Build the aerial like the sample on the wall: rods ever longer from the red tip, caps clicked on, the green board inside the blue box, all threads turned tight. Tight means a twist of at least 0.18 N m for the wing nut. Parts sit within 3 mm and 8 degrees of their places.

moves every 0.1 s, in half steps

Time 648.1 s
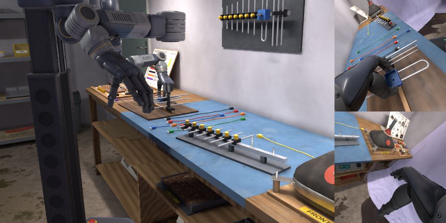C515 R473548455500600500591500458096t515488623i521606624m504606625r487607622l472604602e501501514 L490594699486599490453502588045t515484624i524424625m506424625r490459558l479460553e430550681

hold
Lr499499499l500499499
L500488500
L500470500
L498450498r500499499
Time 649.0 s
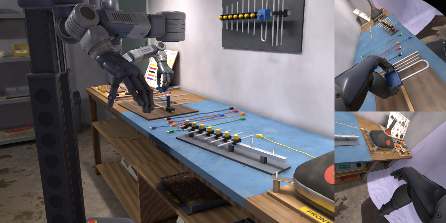C515 R473548455500600500591500458096t515488623i521606624m504606625r487607622l472604602e501501514 L490579699486599490453502588045t515484624i524424625m506424625r490458556l478459551e430546684

hold
L498496500
hold
hold
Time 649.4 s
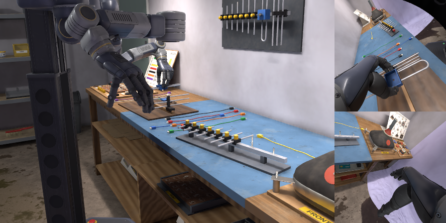C515 R473548455500600500591500458096t515488623i521606624m504606625r487607622l472604602e501501514 L490577699486599490453502588045t515484624i524424625m506424625r490458556l478459551e429545685

B502497500
B506489500
B513477500
B520466500
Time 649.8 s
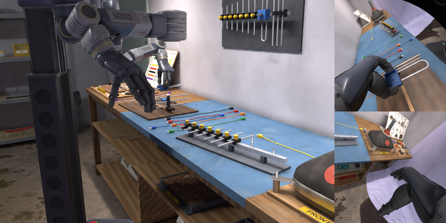C515 R475547451500600500591500458096t515488623i521606624m504606625r487607622l472604602e503501509 L492577695486598490452503588045t515484624i524424625m506424625r490458556l478459551e432545680

B526457500
B529451500
B531447500
B531447500
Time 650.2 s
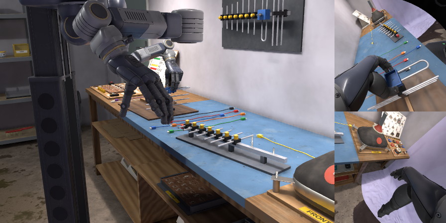C515 R486548428500600500591501458096t515488623i521606624m504606625r487607622l472604602e514501487 L503577672486598490453502588045t515484624i524424625m506424625r490458556l478459551e442545658

B529450500
B525456500
B521465500
B515475500
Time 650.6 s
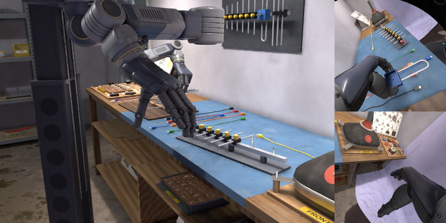C515 R496549407500600501591501458096t515488623i521606624m504606625r487607622l472604602e523501467 L512577651486599491453502588045t515484624i524424625m506424625r490458556l478459551e451545638

B508486499
hold
hold
hold
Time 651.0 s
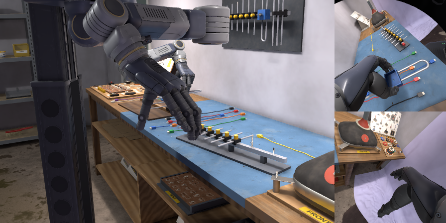C515 R497548404500600500591500457096t515488623i521606624m504606625r487607622l472604602e525501463 L514577648486599490453502588045t515484624i524424625m506424625r490458556l478459551e453545634

hold
hold
hold
hold
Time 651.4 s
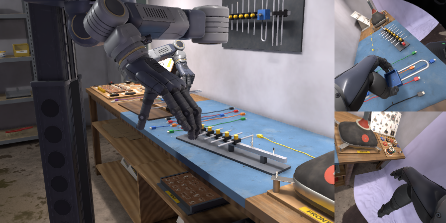C515 R497548404500600500590501457096t515488623i521606624m504606625r487607622l472604602e525501463 L514577648486598490453502588045t515484624i524424625m506424625r490458556l478459551e453545634

hold
hold
hold
L507488479
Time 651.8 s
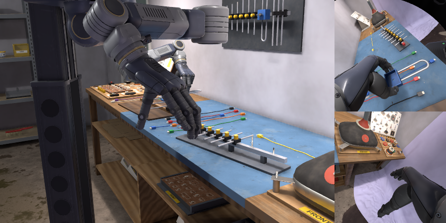C515 R497548404500600500591500457096t515488623i521606624m504606625r487607622l472604602e525501463 L514577648486598490453502588045t515484624i524424625m506424625r490458556l478459551e453545634

L515480455500498500500
L525482431
L532490412500498500500
L537496401500496500500e512530472
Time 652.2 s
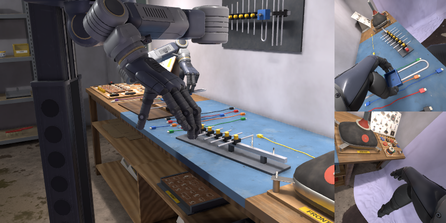C515 R497548404500600500590500457096t515488623i521606624m504606625r487607622l472604602e525501463 L519574634486598490452502588045t515484624i524424625m506424625r490458556l478459551e455550630

L538498399498496500500e514528473
L536498399e518526475
L536498399498496500500e522524474
L538498399e524522476
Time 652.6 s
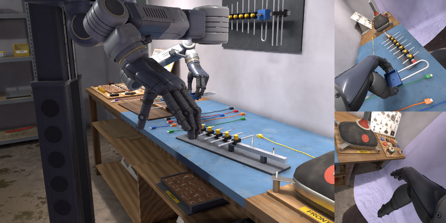C515 R497548404500600500591500457096t515488623i521606624m504606625r487607622l472604602e525501463 L528574612485598489449502586045t515484624i524424625m506424625r490458556l478459551e459556624

L539500401e529518477
L537500401498496498500e531514479
L537498401
L536498399500496500500
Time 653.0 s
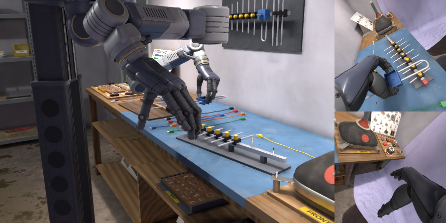C515 R497548404500600500591500457096t515488623i521606624m504606625r487607622l472604602e525501463 L537574590486598488447502585045t515484624i524424625m506424625r490458556l478459551e465559620

L537498401500496500500
L539498401
L539500401498496498500e551496490
L537500401
